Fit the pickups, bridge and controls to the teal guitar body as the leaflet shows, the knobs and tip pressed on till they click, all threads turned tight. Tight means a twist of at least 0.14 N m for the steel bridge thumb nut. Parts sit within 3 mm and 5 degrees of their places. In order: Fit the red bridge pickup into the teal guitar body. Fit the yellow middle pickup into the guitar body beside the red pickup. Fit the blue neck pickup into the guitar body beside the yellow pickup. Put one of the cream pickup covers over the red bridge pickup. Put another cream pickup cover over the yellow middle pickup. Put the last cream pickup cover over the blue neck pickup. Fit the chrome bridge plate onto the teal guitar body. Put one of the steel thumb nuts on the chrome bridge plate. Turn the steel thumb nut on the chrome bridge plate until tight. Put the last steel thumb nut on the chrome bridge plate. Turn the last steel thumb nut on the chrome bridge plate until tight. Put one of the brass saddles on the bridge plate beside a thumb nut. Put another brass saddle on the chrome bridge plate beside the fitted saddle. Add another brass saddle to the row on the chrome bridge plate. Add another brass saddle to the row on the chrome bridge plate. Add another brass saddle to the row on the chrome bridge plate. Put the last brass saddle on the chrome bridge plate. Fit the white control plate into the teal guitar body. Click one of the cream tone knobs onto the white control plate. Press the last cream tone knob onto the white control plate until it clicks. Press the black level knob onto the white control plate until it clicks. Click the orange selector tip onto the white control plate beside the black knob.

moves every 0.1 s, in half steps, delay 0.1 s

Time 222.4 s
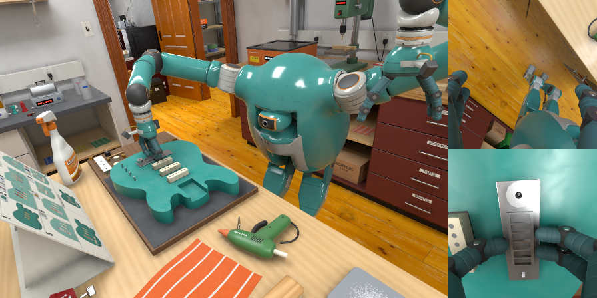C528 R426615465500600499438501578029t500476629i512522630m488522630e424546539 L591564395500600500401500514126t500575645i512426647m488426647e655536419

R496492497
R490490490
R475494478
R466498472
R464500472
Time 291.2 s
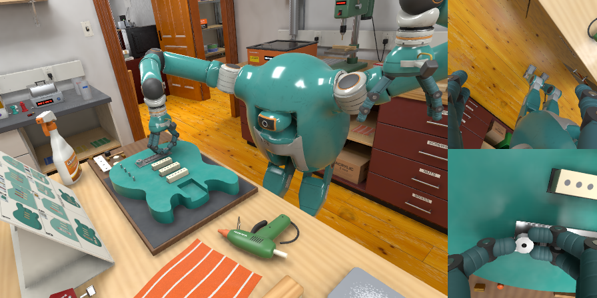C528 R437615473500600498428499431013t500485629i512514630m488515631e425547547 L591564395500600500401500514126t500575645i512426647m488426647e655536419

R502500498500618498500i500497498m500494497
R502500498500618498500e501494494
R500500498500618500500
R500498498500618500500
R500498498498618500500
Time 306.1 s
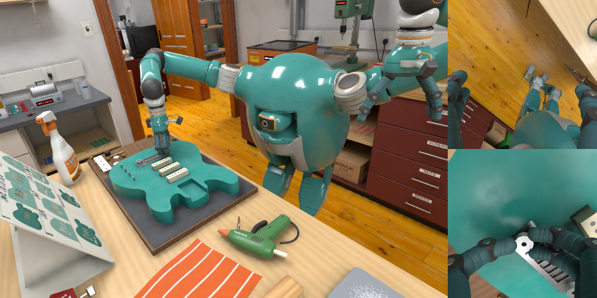C528 R436615474500600498496498400012t500485629i512514631m488514631e425547548 L591564395500600500401500514126t500575645i512426647m488426647e655536419

R502500500500616498500
R502500498500618498500
R502500498500618500500e501494496
R502500498500618500500
R503500496498618500500
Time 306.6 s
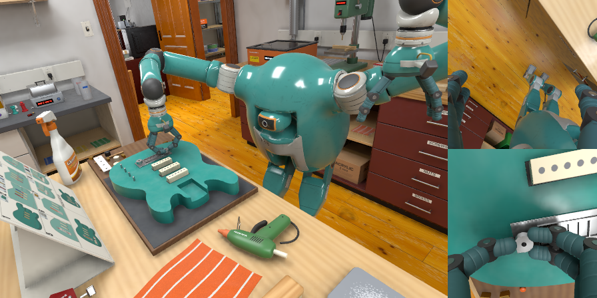C528 R437615473500600498409499458012t500485629i512514631m488514631e425546547 L591564395500600500401500514126t500575645i512426647m488426647e655536419

R501500496498618498500
R501498496498618498500e501496494
R501500496500618500500
R499500496500618500500
R499500496498618500500e502492498
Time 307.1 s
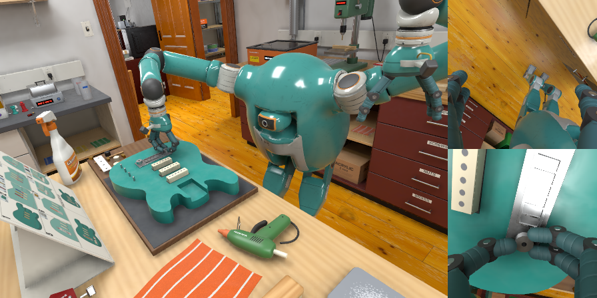C528 R437615473500600499423501563012t500485629i512514631m488514631e425546546 L591564396500600500401500514126t500575645i512426647m488426647e655536419

R498500498498618500500
R496498497498618500500
R496500497500618500500
R496500497500618500500
R496498499498618500500
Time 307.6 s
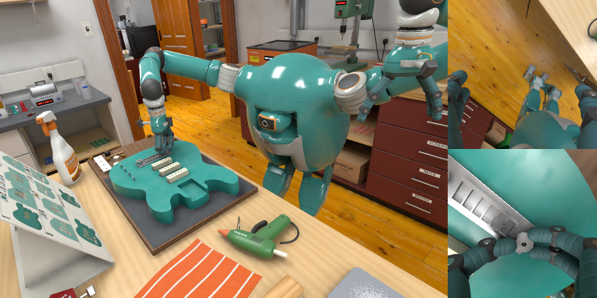C528 R436615473500600499524501597012t500485629i512514631m488514632e425545546 L591564396500600500401500514126t500575645i512426647m488426647e655536419

R496498499498618500500e503492505
R498500500498618500500t500503499m500493496
R498500500500618500500
R498500500500618500500
R498500498498614500500i500499499m500491495
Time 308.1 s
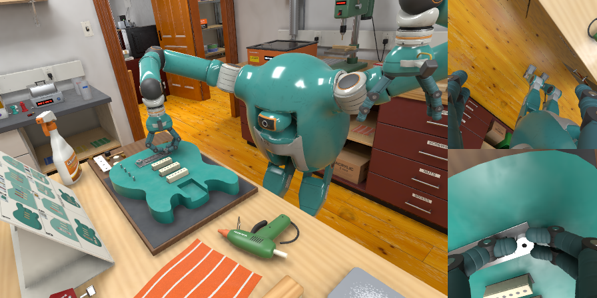C528 R436615474500600499598500521011t500486629i512511629m488516632e426545547 L591564396500600499401500514126t500575645i512426647m488426647e655536419

R498500498498586500500
R499498496498556500500i500502501e502492498
R500500498500492500500
Ri500504502
Rt500503499m500491495
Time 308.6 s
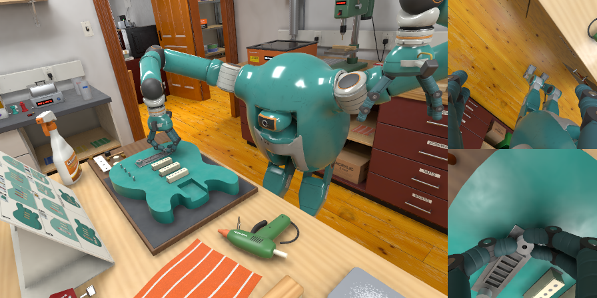C528 R436615474500600498598499479010t500486629i512510629m488515632e426544547 L591564396500600500401500514126t500575645i512426647m488426647e655536419

Ri500501501
Ri500498499
Rt500502499i500498499m500493496
Rt500501500i500499500m500497499
Rt500499500i500502500m500501500
R498500500t500498500i500504501m500502500
Rt500497500i500505500m500503500
Rt500496500i500505501m500503500
Rt500497500i500503500m500503500
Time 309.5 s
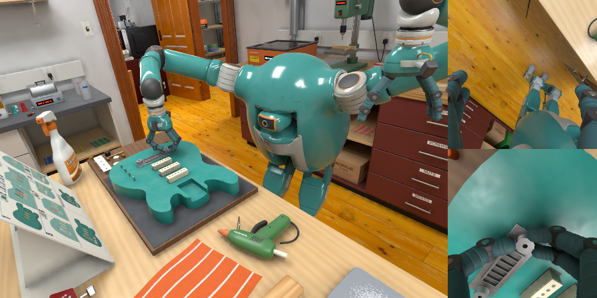C528 R436615474500600498598499480015t500483629i512514630m488518632e426544547 L591564395500600500401500514126t500575645i512426647m488426647e655536419

Ri500502500m500501499
Ri500502500
Rm500499499
hold
R500498500
R500494500500502500500
R499494496500508500500
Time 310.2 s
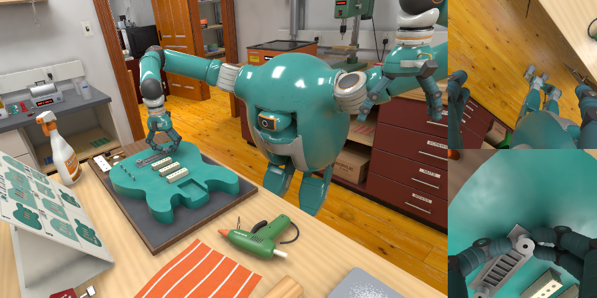C528 R436615474500600498598499480021t500480629i512518630m488519631e426544547 L591564395500600500401500514126t500575645i512426647m488426647e655536419

R499500494502514498500
R499506496502510498500
R498512500
R500510500500502500500
hold
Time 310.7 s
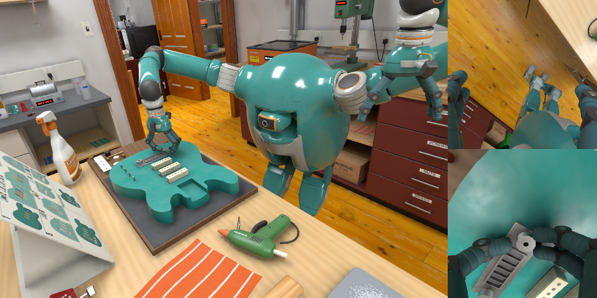C528 R435616473501600499596499472021t500480629i512518630m488519631e425544546 L591564395500600500401500514126t500575645i512426647m488426647e655536419

hold
R500498500t500503500i500497500m500496499
R502498502500498500500t500505500i500496500m500495499
Ri500496501m500495500
R500500500t500504500i500495500m500495500
Rt500501499i500498499m500498499
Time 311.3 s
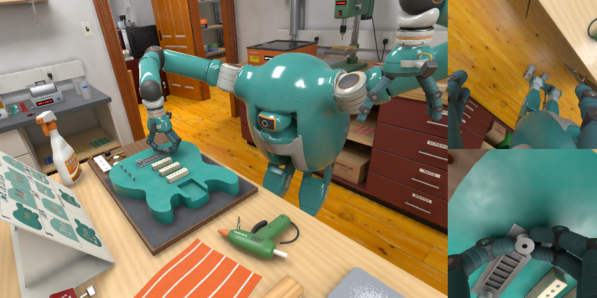C528 R436616473501600499596499473014t500484630i512515631m488515631e425544546 L591564395500600500401500514126t500575645i512426647m488426647e655536419

Rt500507495i500493496m500493496
Rt500513491i500489493m500488493
Rt500515490i500487492m500487492
R500500500500502500500t500515491i500487493m500486493
R500498500500514500500
R500498500500526500500
